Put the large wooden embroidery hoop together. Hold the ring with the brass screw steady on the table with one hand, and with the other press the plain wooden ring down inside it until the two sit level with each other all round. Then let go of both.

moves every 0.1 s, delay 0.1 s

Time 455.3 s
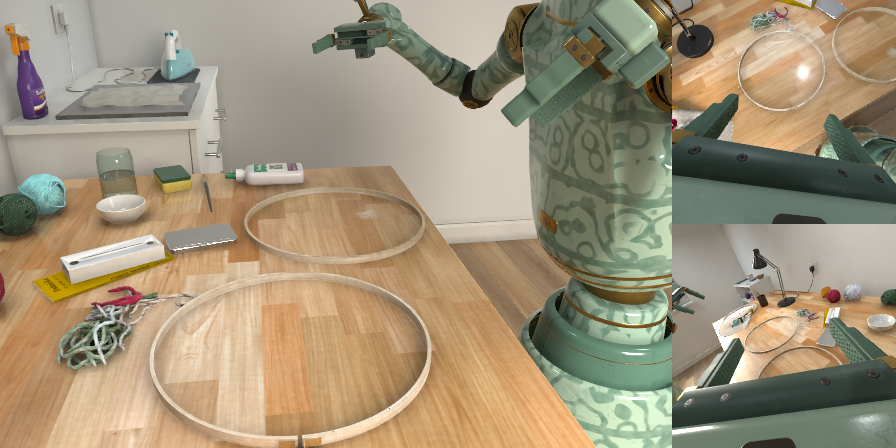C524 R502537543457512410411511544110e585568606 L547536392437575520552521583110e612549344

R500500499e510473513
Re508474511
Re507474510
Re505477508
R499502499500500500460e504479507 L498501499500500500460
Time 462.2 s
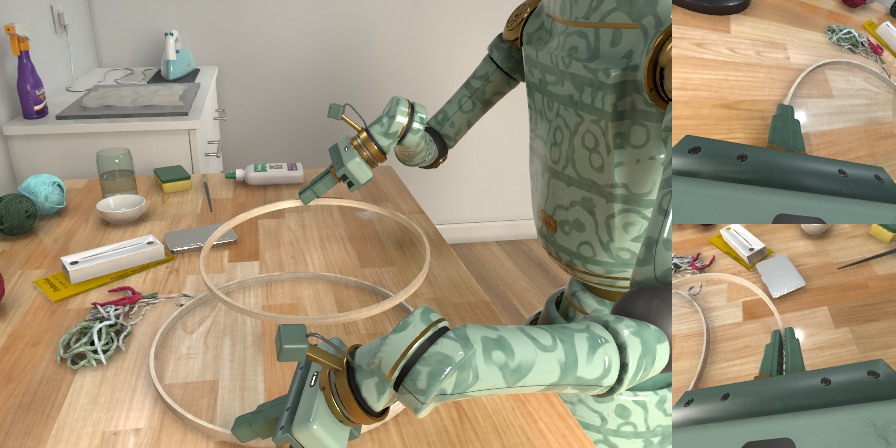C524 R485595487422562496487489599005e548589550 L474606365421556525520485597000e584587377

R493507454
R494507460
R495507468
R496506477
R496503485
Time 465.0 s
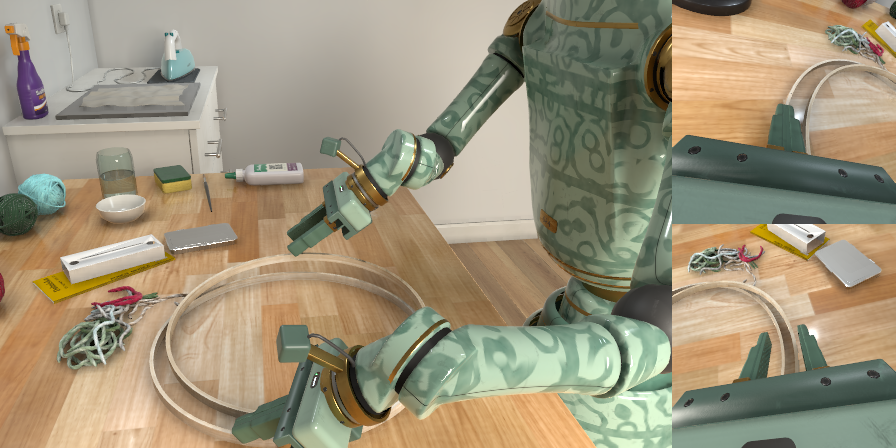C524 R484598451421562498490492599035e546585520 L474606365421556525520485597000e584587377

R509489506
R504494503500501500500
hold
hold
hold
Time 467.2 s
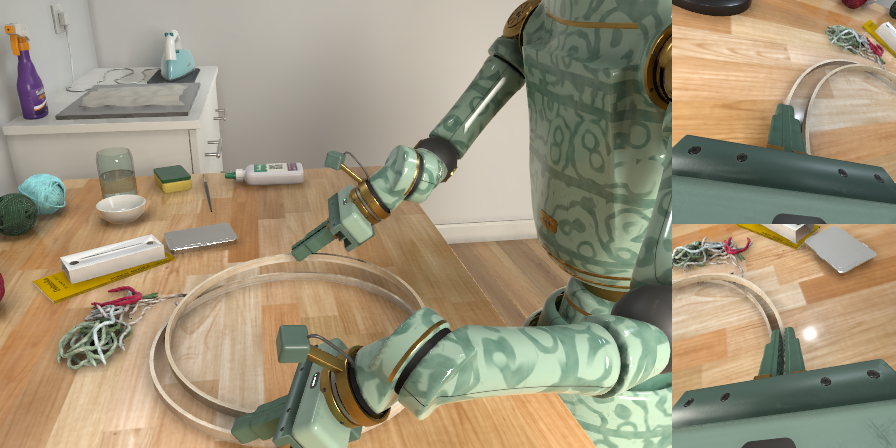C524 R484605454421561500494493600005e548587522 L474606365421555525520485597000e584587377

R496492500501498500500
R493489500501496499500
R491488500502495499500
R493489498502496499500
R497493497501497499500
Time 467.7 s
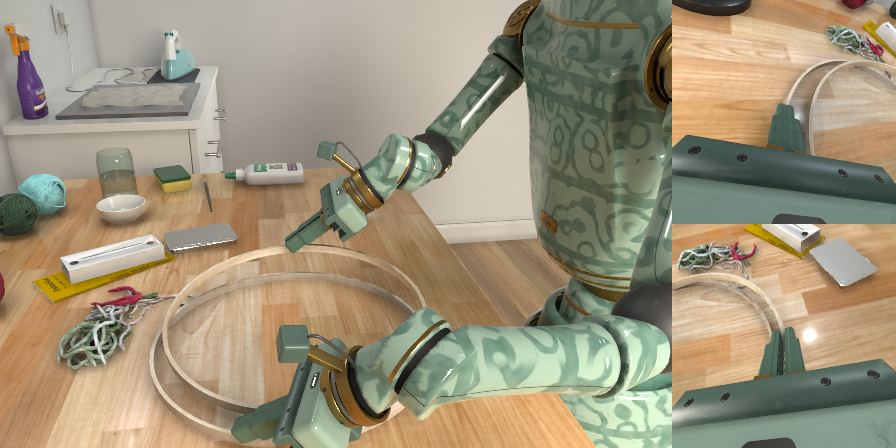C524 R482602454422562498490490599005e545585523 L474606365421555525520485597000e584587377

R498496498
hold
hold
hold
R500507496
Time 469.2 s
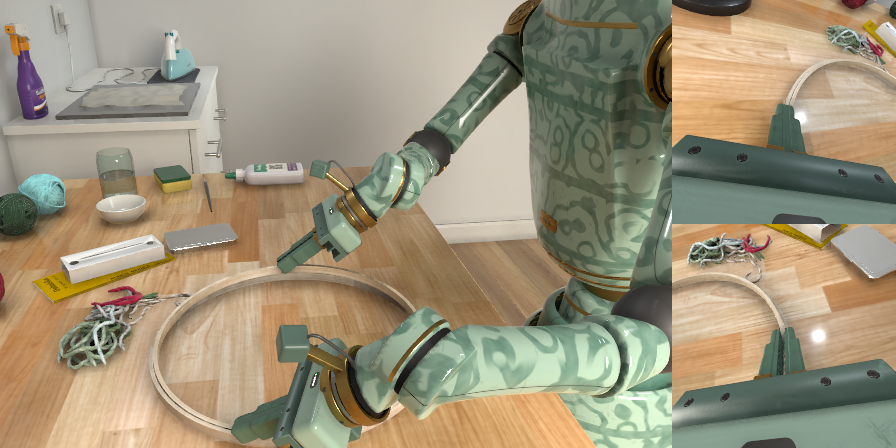C524 R479607447421561493487494599005e544583520 L474606365421555525520485597000e584587377

R500503500
R500501500499500500500
R500501499500500500510
hold
hold
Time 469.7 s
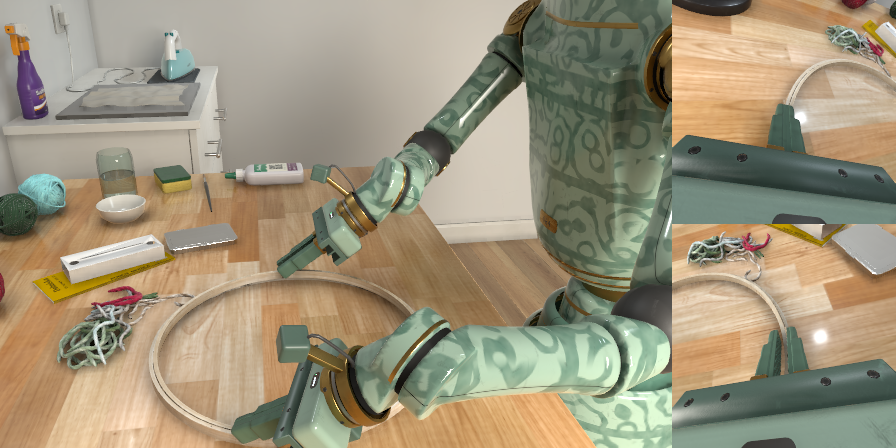C524 R479609447421561492486495599015e544583520 L474606365421555525520485597000e584587377

hold
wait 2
R501496501
R501494501500500500485
R500496500
hold
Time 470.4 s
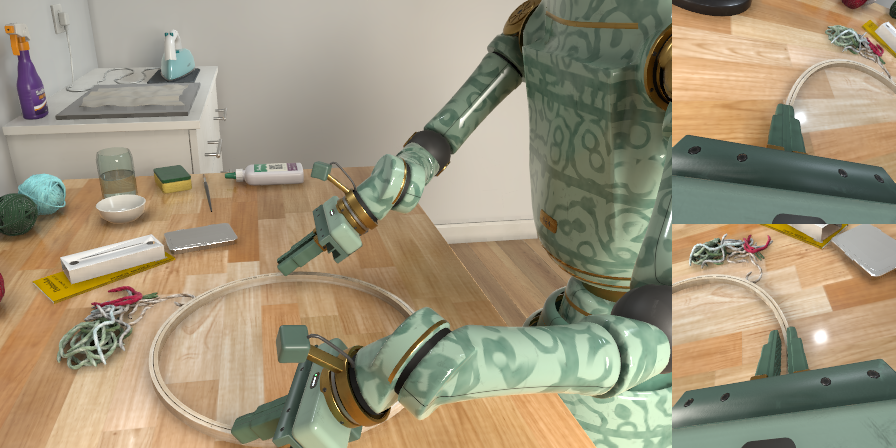C524 R479608447421561492486496599010e544583520 L474606365421555525520485597000e584587377

hold
hold
R500503500501500500500
R500506500502500500500
R500506500502500500500
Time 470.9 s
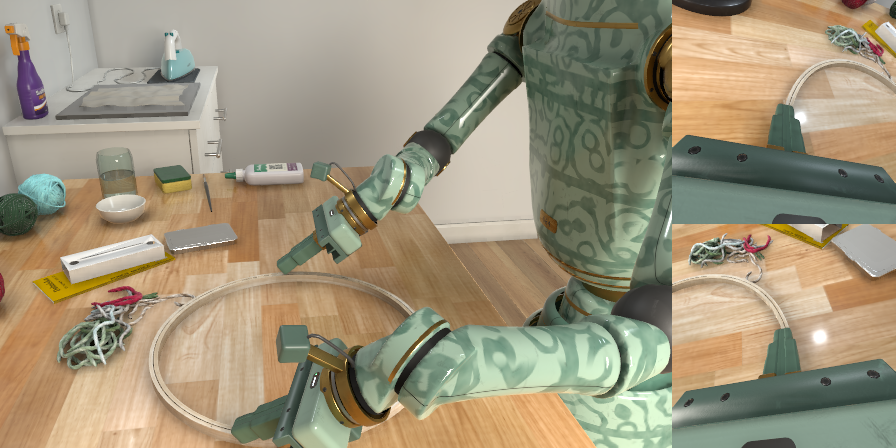C524 R479608447421561493486495599000e544583520 L474606365421555525520485597000e584587377

R500505500
hold
R500505501
hold
hold
R501495502500500499500
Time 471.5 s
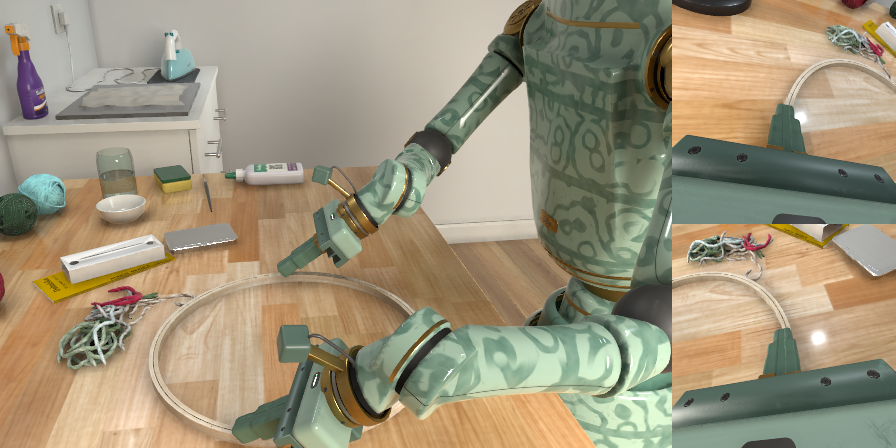C524 R479609446420560493486493599000e544583519 L474606365421555525520485597000e584587377

R503485503499500499500 L500501501
R506472506498500501500 L501493500
R512466510497500502540 L502482499498500500500
R518466514496500502540 L506470495494500501500
R522471517497500502540e507509512 L512465491492501501540
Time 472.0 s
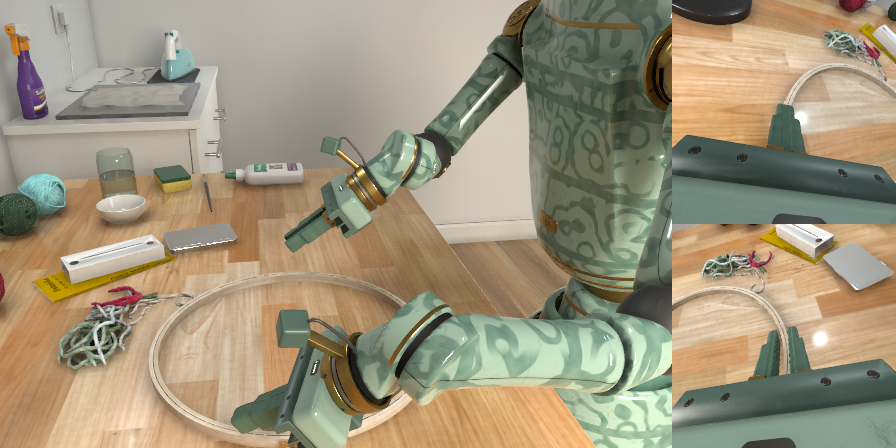C524 R482599449420559491486496599012e545584522 L474603365421556525520486597000e585587376

R522477517498500501540 L516466487492501501540
R521481516499501501540 L519469483493500501540e514491484
R518486513500501501530 L520476483495500500540e514493486
R514490511 L519480483498501500540
R508495506 L516485486499501500530
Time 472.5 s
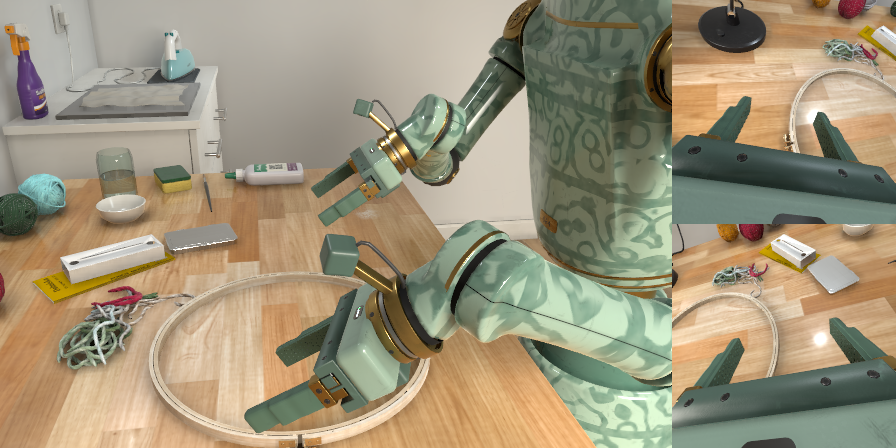C524 R493586458419557489486500599110e550590526 L483586357420558517520499598081e592582367

L512490489
L507495494
hold
hold
hold
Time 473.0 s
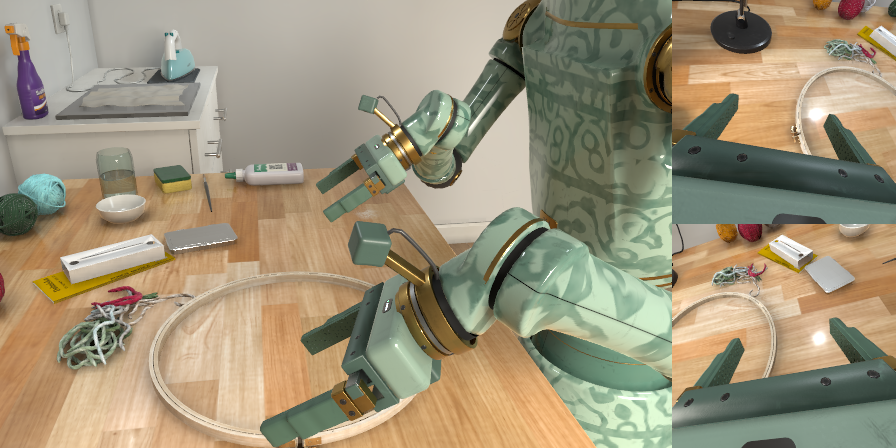C524 R495585459419557489486500599110e551591526 L489582352420558517521500598110e596579363

hold
hold
hold
hold
hold
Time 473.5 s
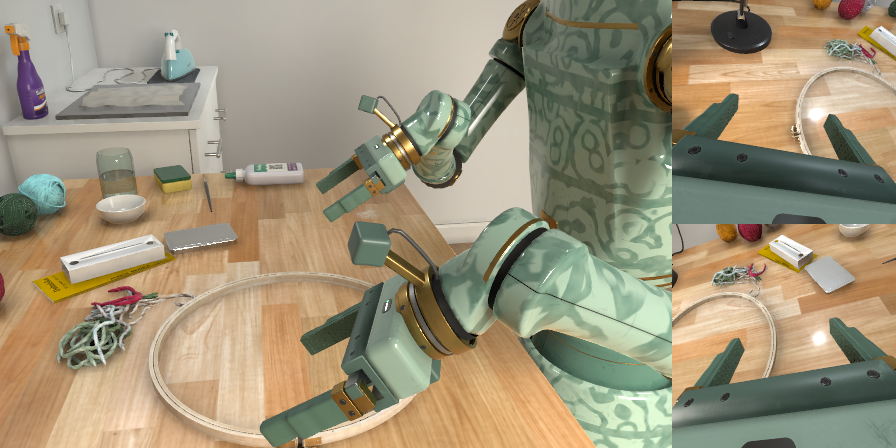C524 R495585459419557489487500599110e551591526 L489582352420558517521500598110e596579363

done
